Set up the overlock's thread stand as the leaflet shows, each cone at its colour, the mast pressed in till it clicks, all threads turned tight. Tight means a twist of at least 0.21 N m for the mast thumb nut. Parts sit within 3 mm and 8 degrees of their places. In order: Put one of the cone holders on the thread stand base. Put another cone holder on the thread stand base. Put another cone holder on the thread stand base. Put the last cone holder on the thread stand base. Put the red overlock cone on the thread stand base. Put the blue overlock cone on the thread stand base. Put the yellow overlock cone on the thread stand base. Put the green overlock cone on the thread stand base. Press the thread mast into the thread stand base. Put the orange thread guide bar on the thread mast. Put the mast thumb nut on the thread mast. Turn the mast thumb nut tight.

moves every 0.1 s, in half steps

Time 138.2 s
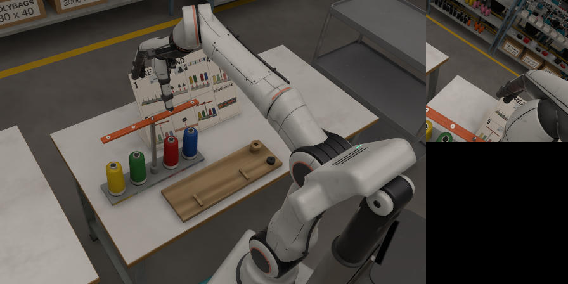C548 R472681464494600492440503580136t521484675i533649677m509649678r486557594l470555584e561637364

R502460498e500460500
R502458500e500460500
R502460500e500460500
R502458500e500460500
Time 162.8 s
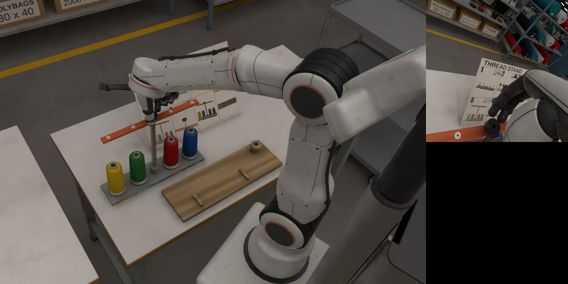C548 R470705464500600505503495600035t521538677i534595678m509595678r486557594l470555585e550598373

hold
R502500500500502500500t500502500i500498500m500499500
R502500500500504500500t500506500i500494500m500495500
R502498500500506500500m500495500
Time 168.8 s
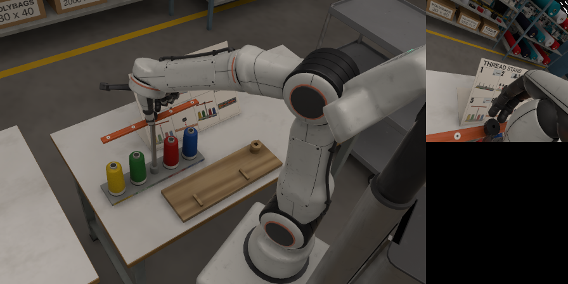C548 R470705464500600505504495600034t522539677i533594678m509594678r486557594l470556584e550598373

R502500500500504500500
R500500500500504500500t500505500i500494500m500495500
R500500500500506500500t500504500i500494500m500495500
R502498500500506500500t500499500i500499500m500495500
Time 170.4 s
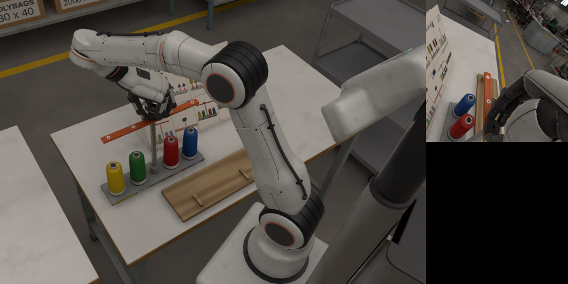C548 R470705464504600501599496513021t520544677i533586678m509586677r486558581l469558573e518612395

R506498503498586498500t504518495r499502498l500501499
R507498505498586498500
R506496503498588500500
R506496503498588500500r500502499
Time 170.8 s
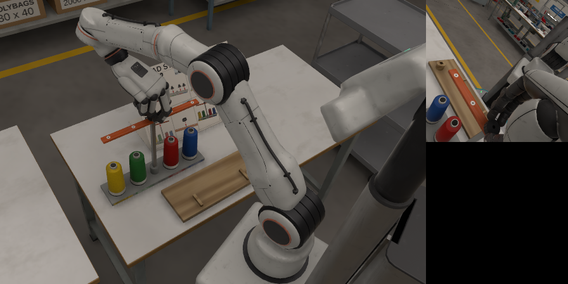C548 R469705464504600498585496448021t520544677i533586678m509586677r486560580l469559572e511622408

R506498503498588500500
R506498503500586500500
R506496501500584502500
R506496501498580502500
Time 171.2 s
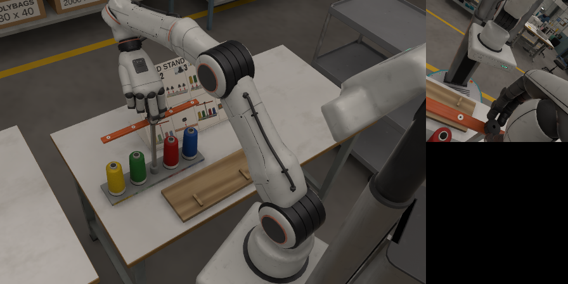C548 R470705464503600496538495407021t520544677i533586678m509587677r486561579l469559572e515626416

R506498501499580504500
R504496501501568504500
R504496499501536504500
hold
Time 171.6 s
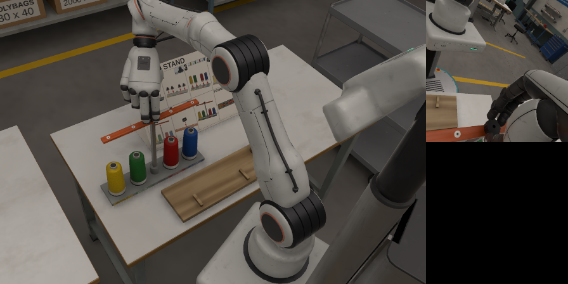C548 R470705464501600495500495400021t520544676i534587678m509587677r486561579l469559572e522622417

hold
R504496499500498502500t504515496i499492498m500494498
R504496499500496502500t502506498i499496499m500498499
R504498499500494500500t500499500i499500500m500501500
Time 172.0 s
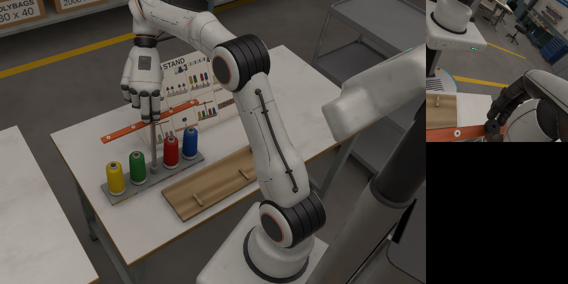C548 R470705464500600495501495400022t520544676i534587678m509587677r486561579l469559572e523622417

R504498499500488500500i500501500
R504498499500462500500t500499500i500502500m500502500
R502498500500434500500t500498500i500502500m500502500
R500498498500420498500t500496500i500505500m500504500r500500501l500500501
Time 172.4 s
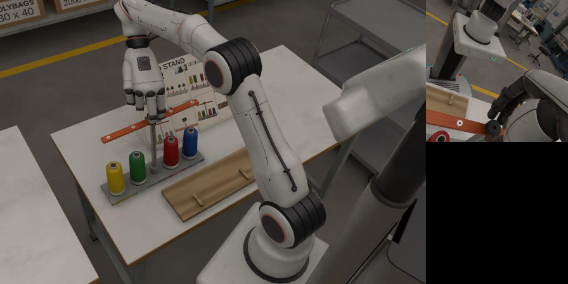C548 R470705464500600495537496407028t520541677i533590679m509591678r486561579l469559572e519624417

R500500498502416498500t501495500i500505500m500505500r500499502l500499502
R500500498502414498500t501498500r500497508l501497507
R501500496501412496500m500501500r500498505l501498504
R501500496501412496500r500496506l501498507
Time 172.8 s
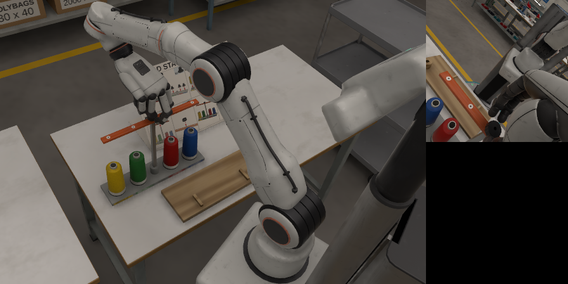C548 R470705464503600497586496449035t521538677i533594679m509595678r486558586l469557578e512623411

R499498496502412498500r500497505l501499506
R500498498502412498500
R501498496502412498500r500500503l500500503
R501498496502412500500r500501502l500500501
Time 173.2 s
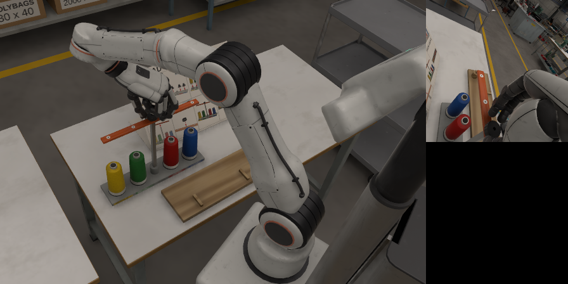C548 R470705464505600500599495514035t521538677i533594679m509595678r486556592l469555584e515615399

R499496496502412502500r500501502
R501498496502412502500r500501502
R501498496502412502500
R501498496502412502500
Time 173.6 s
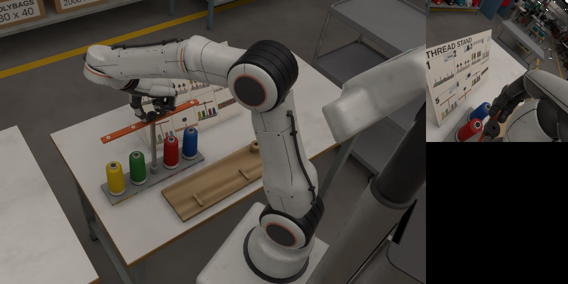C548 R470705464504600503568496573035t521538677i533594679m509595678r486557594l469555584e529604386

R501496496502414502500
R501496496502412502500
R501496496503414504500
R501498496501440504500
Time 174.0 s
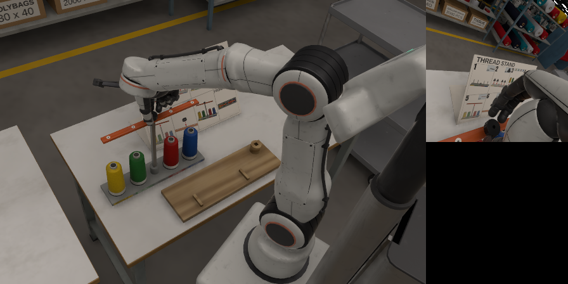C548 R470705464502600504511496599035t521538677i533594679m509595678r486557594l469555584e546599376

R504496497501474504500
hold
hold
R502500500500504502500t500501500i500497499m500499500
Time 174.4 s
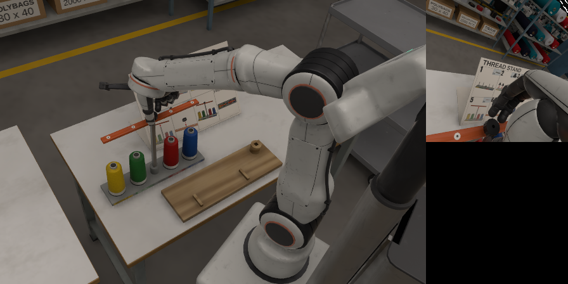C548 R470705464501600504505496600035t521538677i533594679m509595678r486557594l469555584e550598374

R500498500500506500500t500505500i500493499m500495500
R500498500500506500500
R502500500500506500500t500505500i500496500m500495500
R502500500500506500500t500499500i500501500m500495500
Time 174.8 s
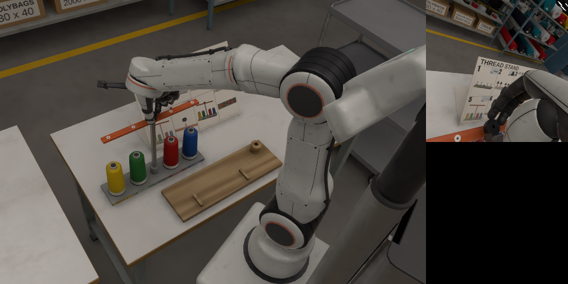C548 R470705464500600504509496599025t521542677i534589678m508589678r486557594l469555584e549598374

R502500500500506500500t500499500m500495500
R502500500500504500500t500504499i500498499m500499499
R502498500500510500500t501511497i499495499m500498498r500501497l501500498
R502498500500540500500t501512497i499495499m500497498r500500496l501501496
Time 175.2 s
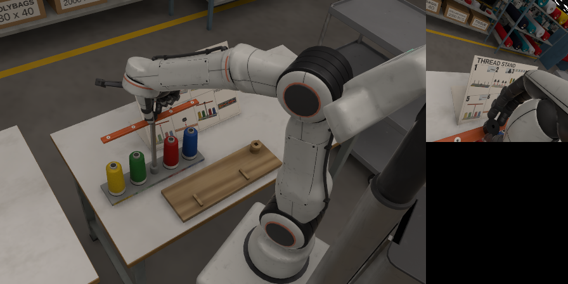C548 R470705464500600504519496598023t521543676i534588678m509587677r486557592l470556583e548598375

R500500502500570498500t501512497i499494499m500496498r500500496
R500500502500584498500t501513497i499493498m500495498r500500496l501501496
R500498502500588498500t502515496i499493498r500500496l501501497
R503498504497588496500t503517496i499493498m500495498r500500496l501501497
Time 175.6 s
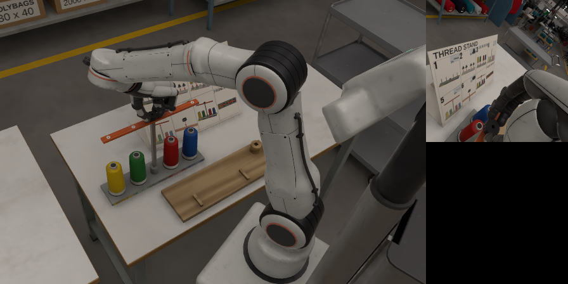C548 R470705464502600504568495573022t520543676i534588678m509586677r486557587l470557579e532603383

R503498504497586496500t503518495i499492498m500494498r500501496l500501497
R503498506498588498500r499501496l500500497
R505498505498588498500m500495498r499501496l500501497
R505498505498586498500
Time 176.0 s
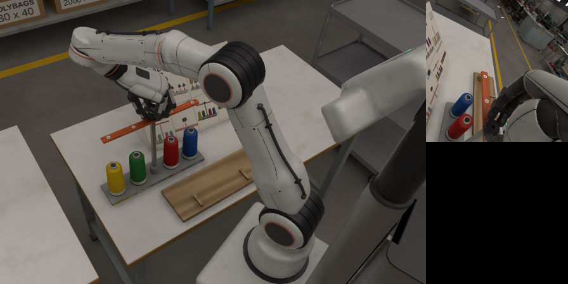C548 R470705464505600501600495507022t520543676i534587678m509586677r486558582l470558574e517613396

R505498505500586498500t504518495r500502498l500501498
R507498505500588500500
R507498505498586500500
R507498505498586500500t505518495r499502498
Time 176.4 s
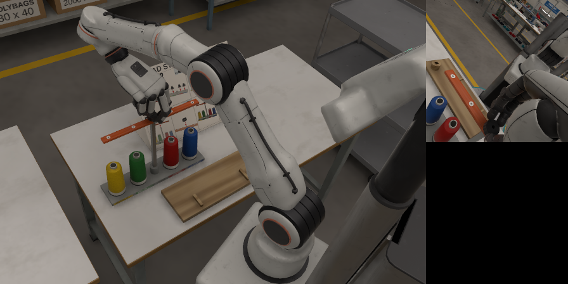C548 R469705464505600498583495444022t520544676i534587678m509586677r486559580l469559573e511623409

R508498503500588502500
R508498503500586502500
R506498503498584502500
R506498503498582502500
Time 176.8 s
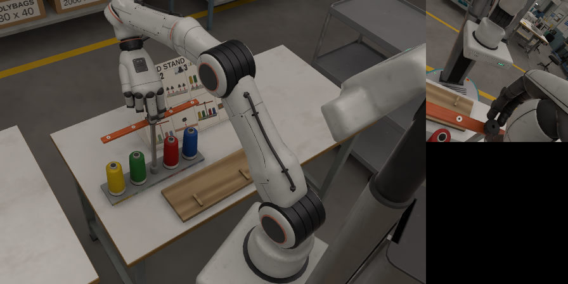C548 R469705464503600496532495405021t520544676i534587678m509587677r485561579l469559572e516625417

R506498501501580504500
R506498501501556504500
R506498501501524504500
hold
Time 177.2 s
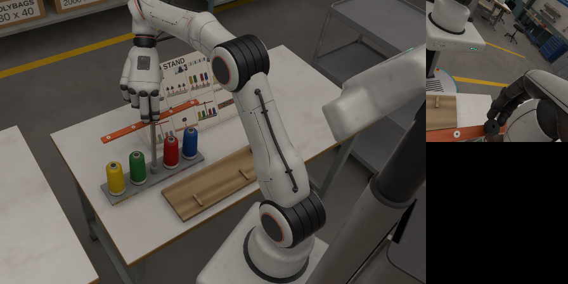C548 R470705464501600495500495400021t520544676i534587678m509587677r485561579l469559572e522622417

Rt506517495i498492497
R504498499500500502500t505516496
Rt502507498i499496499m500498499
R506498499500496500500t499500500i501500500m500501500
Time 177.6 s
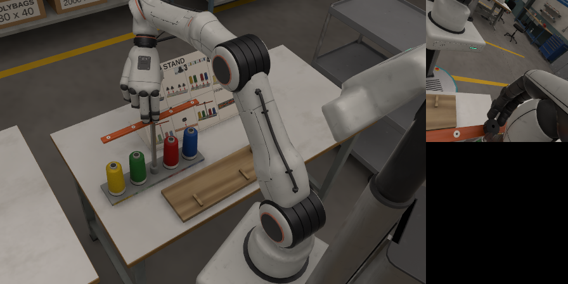C548 R470705464500600495500495400023t521544676i534588678m509587677r485561579l469559572e523621417

R506498499500494500500t499499500i500501500m500501500
R504498501500492500500t500499500i500502500m500502500
R504498499500470500500t500498500i500502500m500502500
R504500499500442500500t500496500i500504500m500503500
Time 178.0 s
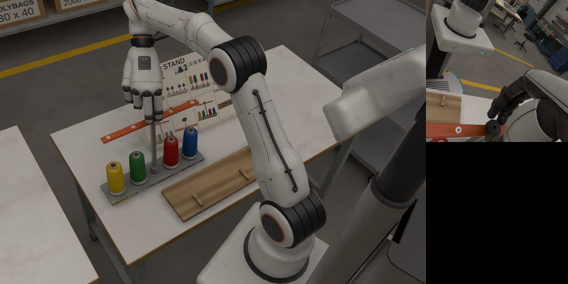C548 R470705464500600495518495402028t520541676i534590678m509590678r485561579l469559572e521623418

R502500498500424500500t501497500i500505500m500505500r500500504l501497504
R500500498500416498500t501498500m500505500r500498505l501496505
R500498498502416498500m500502500r500497510l501498507
R500500498502414498500r500499506
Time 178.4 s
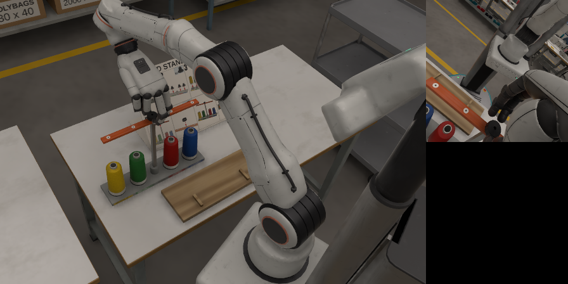C548 R470705464502600497572496431035t521539676i534595678m509595678r486558588l469556579e514625414

R501500496501412496500r500501505l501500503
R499498496502412498500r500500503l501500502
R500498498502412498500r500500503l500500502
R502498498502412498500r500499502l500500503
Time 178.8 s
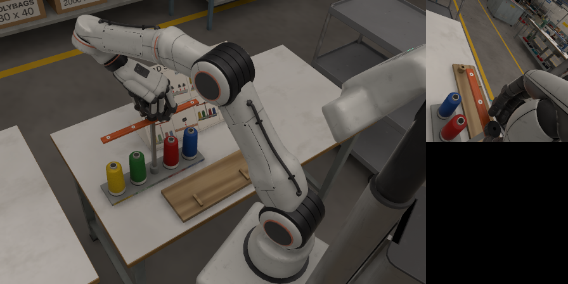C548 R470705464504600499600496491035t521538676i534595678m509595678r486558592l469556582e513618403

R501498496502412500500r500499502
R501496496502412500500
R501496496502412502500
R499496496502412502500
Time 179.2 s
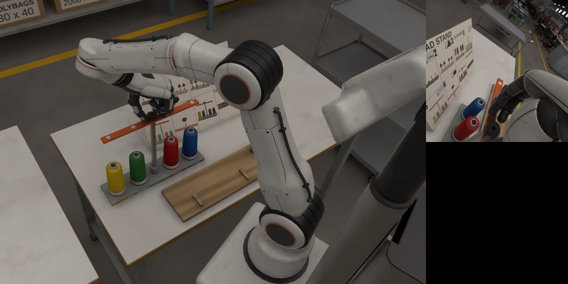C548 R470705464504600502583496556035t521538677i534595678m509595678r486557594l469556584e523608390

R501496496502412502500
R501498496502414502500
R504498497502412502500
R504496497501412504500
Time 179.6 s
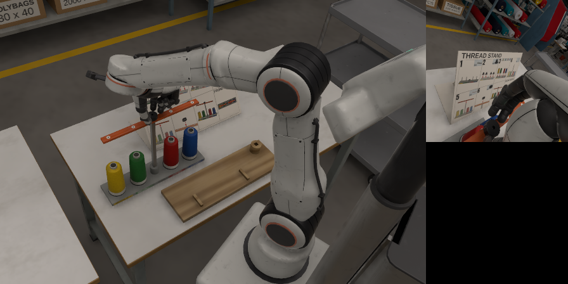C548 R470705465503600504530495595035t521538677i534595678m509595678r486557594l469556584e540600379

R501496496501430504500
R501496496503464504500
hold
hold
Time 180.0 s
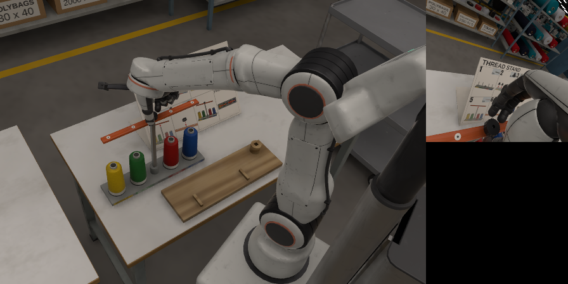C548 R470705464501600505506495600035t521538677i534595678m509595678r486557594l469556584e549598374

hold
R502498500500504500500t500505500i499495500m500496500
R502498500500506500500
Rt500505500i500495500m500496500
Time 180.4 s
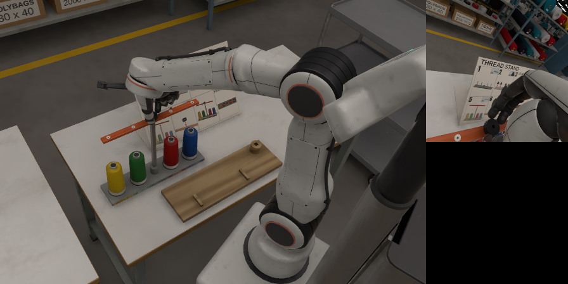C548 R470705464501600505509495600028t521542677i533591678m509592678r486557594l469556584e549598374

R502500500500504500500t501500500i500495500m500496500
R502500502500506500500t500499500i500495500m500496500
R500500500500506500500i500500499m500496500
R502500500500506500500i500501500m500495500
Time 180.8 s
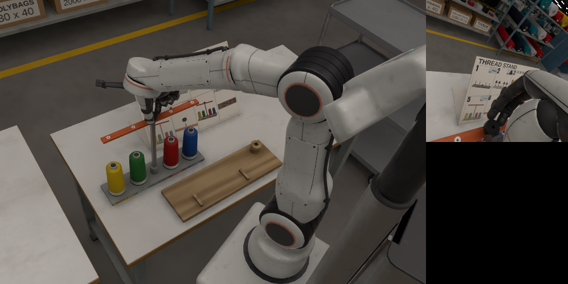C548 R470705464501600505513495599026t521541677i534588678m509587678r486557594l469556584e548598375

R502500500500512500500t501504499i500497499m500499499
R502500500500540500500t501510498i499493499m500498498r500500497l501500498
R500500500500570498500t501512497i499493498m500497498r500500496l501501496
R498500502500584498500t502513497i499493498m500496498r500500496
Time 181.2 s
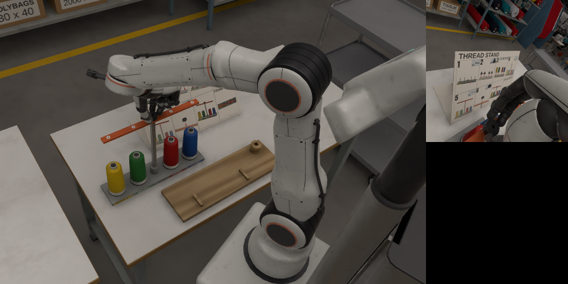C548 R470705464502600505549495587022t520543676i534586678m509586677r486557590l470556581e540600379

R500500502498586498500t503514496m500495498r500500496l501501496
R503498504498586498500t504515496i498492498m500494498r500500496l501501497
R503498504498586498500t504517496r500501496l501501497
R503498504498588498500r500501496l500501497
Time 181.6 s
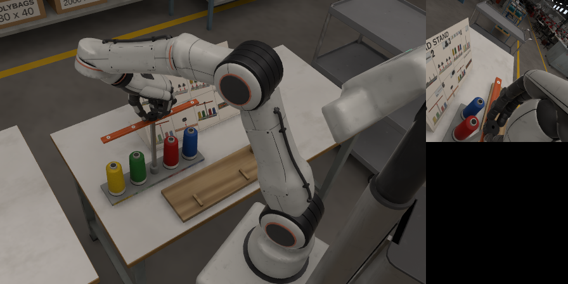C548 R470705464503600503589496546021t520543676i534586678m509585677r486558586l470557578e523607390

R503498504498586498500r500501496l500501497
R505498505498586498500t504517495r500501496l500501497
R505498505498586498500
R505498505498586500500i499492497r499502498l500501498
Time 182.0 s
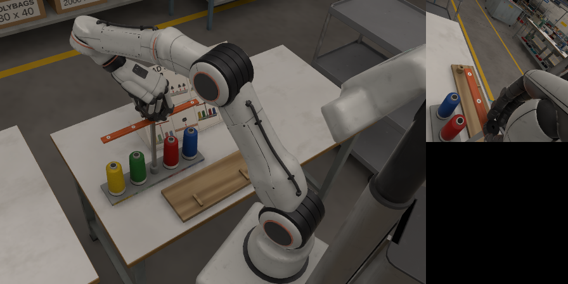C548 R469705464505600499596495473021t520543676i534586678m509586677r486559581l469559574e513618403

R507498505500588500500
R506498503500586500500
R506498503498586502500t505517495r500501499
R506498503498586502500
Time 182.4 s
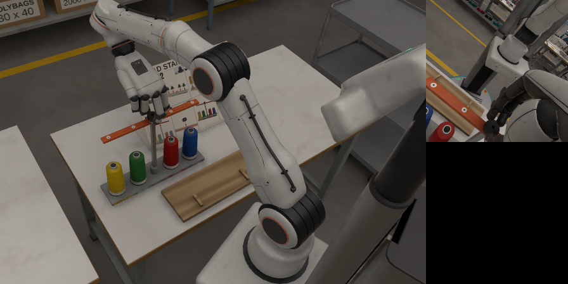C548 R469705464503600497559495420021t519543676i534586678m509586677r486561580l469560573e513625414

R506498503498584502500
R506498503500582502500
R506498501500580502500
R506498501501556504500t506516496i498491498
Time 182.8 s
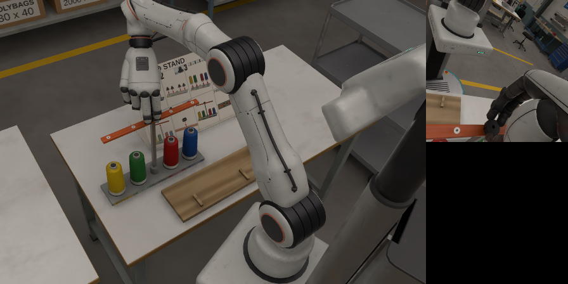C548 R470705464502600495505495400021t519544676i534586678m509586677r486561580l469560572e520623418

R506498501501524504500
R504498501
hold
Rt505515496i498492497
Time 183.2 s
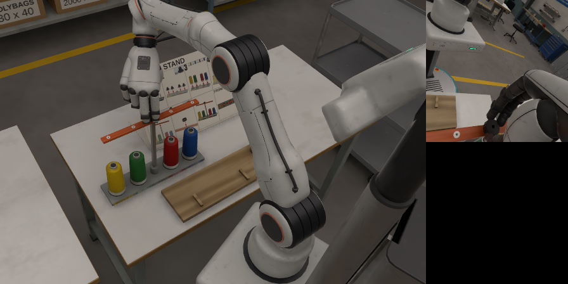C548 R470705464501600495499495400021t520544676i534586678m509586677r486561580l469560572e523622417

R506498501500498502500t502507499i499496499m500497499
R506498501500496502500t500499500i501500500m500501500
R504498501502494502500t500499500i500501500
R504500501502492500500t500499500i500502500m500502500
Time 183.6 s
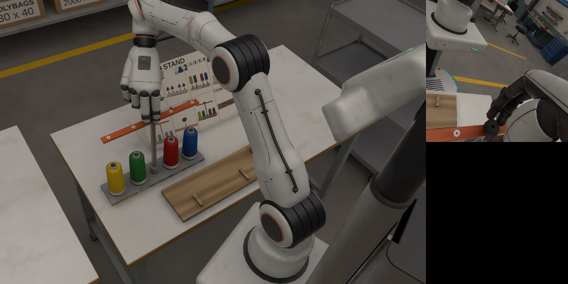C548 R470705464500600495503495400025t520542676i534588679m509588678r486561580l469560572e523622417

R506500499500470500500t500498500i499502500m500502500
R504498499500440500500t500496500i500503500m500504500
R502498500500424498500t501495500i500506500m500506500r500499502l501497504
R500500498500418498500t501498500r500497509l500498504
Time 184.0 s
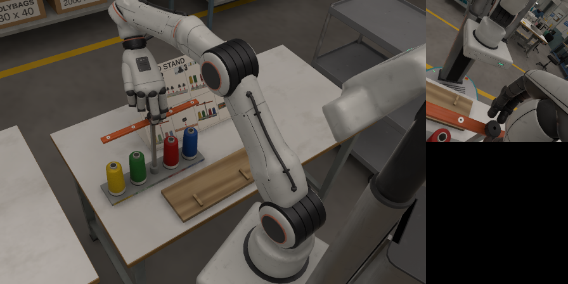C548 R470705464501600496546496411035t520537676i534593679m509594678r486560582l469558575e517625417

R500500498502414498500t501500500m500502500r500498506l501498508
R502498498502412498500l500499505
R501498496501412496500r500500503
R499498496501412496500l500500502
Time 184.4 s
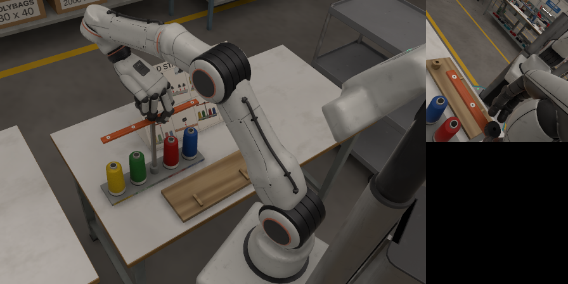C548 R470705464503600497587496451036t521538676i534595679m509595678r486558588l469556580e512622409

R500500498502412498500r500500503l501500502
R502498498502412500500r500500503l501500502
R501496496502412500500r500500503l501500502
R501496496502412500500
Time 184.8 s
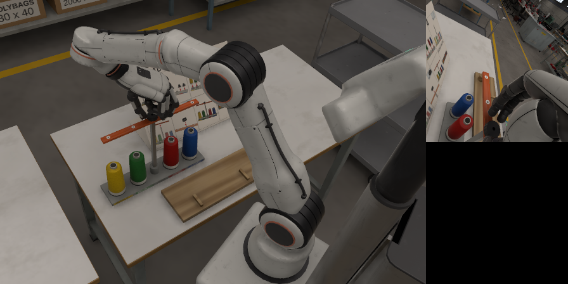C548 R470705464505600501597495525036t521538676i534595679m509595678r486558592l470556584e517613396

R500498498502412500500r500499502l501499501
R502498498502414502500
R501496496502412502500
R501496494502412502500
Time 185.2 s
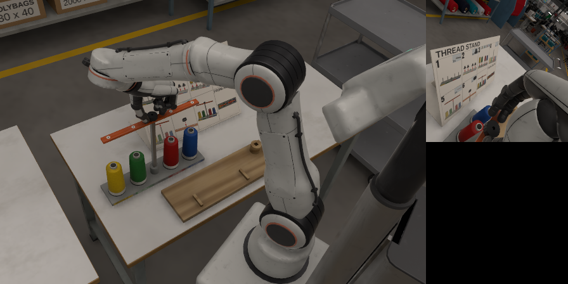C548 R470705465504600503566495575036t521538676i534595679m509595678r486557594l470555584e531603384

R501496496501414504500
R504496497501412504500
R503496496503428504500
R503496496503464504500
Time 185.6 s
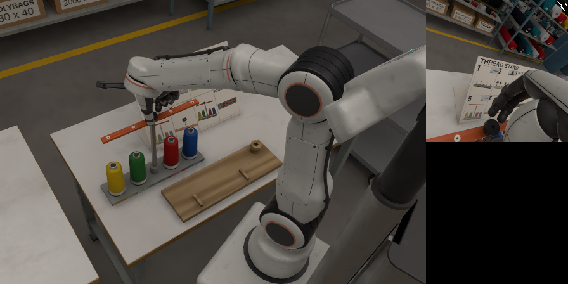C548 R470705464502600504510496599036t521538676i534595679m509595678r486557594l470555584e548598375

hold
hold
hold
R502500500500502500500t500505500i500493499m500495500
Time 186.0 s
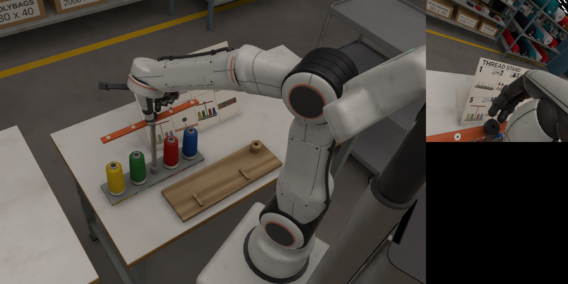C548 R470705464500600505506495600035t521538676i534595679m509594678r486557594l470555584e550598374

R502500500500504500500
R500498500500506500500t500504500i499494500m500495500
R500498500500506500500t500504500i499495500m500495500
R502498500500506500500t500499500i499500500m500495500
